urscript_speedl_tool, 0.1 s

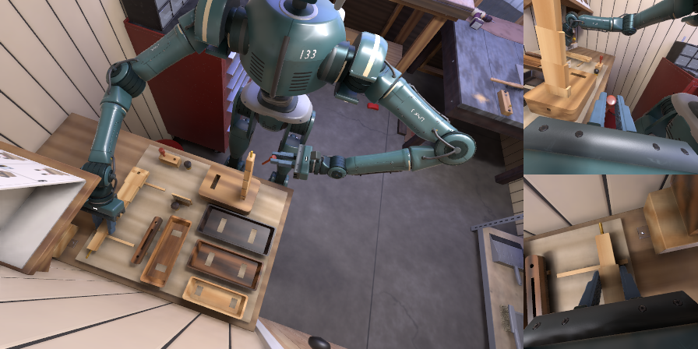R -395 795 167, -15 87 -48, -95 0 31, 31. L 131 699 398, -95 21 22, 23 0 97, 16. Base. Camera 828, 11 90 43, 99 -12 0

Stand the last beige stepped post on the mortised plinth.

speedl(in_tool([0.006, -0.005, -0.087, 0.14, 0.05, -0.07]), a=5) # right
rq_move(254) # right
speedl(in_tool([0.000, 0.000, 0.000, 0.00, 0.00, 0.00]), a=5) # left
rq_move(255) # left
set_base([0.000, 0.000, 0.00])
